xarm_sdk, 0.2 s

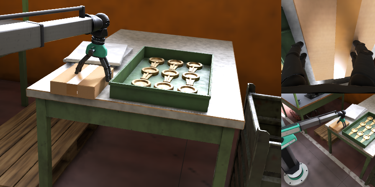R 317 938 62, -12 0 -99, -99 -1 12, 126, tips 18 -74 147, 18 74 146, -18 74 146, -18 -74 147. Camera 816 -510 565, -17 92 -36, 98 21 7
arm.set_servo_cartesian([317.3, 937.7, 61.7, 173.3, 0.1, -89.3])
arm.set_gripper_position(850)
arm.move_thumb(18.4, -73.9, 146.6)
arm.move_index(18.4, 74.1, 146.4)
arm.move_middle(-18.4, 74.1, 146.4)
arm.move_ring(-18.4, -73.7, 146.7)

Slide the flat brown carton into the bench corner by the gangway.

arm.set_servo_cartesian([299.5, 940.8, 61.6, 173.0, 0.1, -89.0])
arm.move_thumb(18.4, -73.8, 146.7)
arm.move_index(18.4, 70.8, 147.8)
arm.move_middle(-18.4, 70.8, 147.8)
